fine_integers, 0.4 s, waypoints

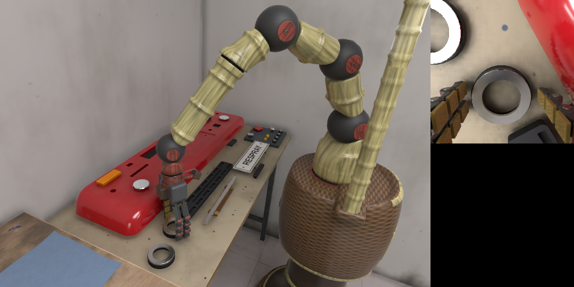R 464 388 822, 0 0 -100, 87 -49 0, 92. Base. Camera 69 958 1471, 37 -81 -46, -90 -43 3
46445,38751,82203,-27106,-15876,58,9173,0,0,0

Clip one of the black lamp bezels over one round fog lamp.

46447,38761,82218,-27123,-15723,115,5171,43,-6,2
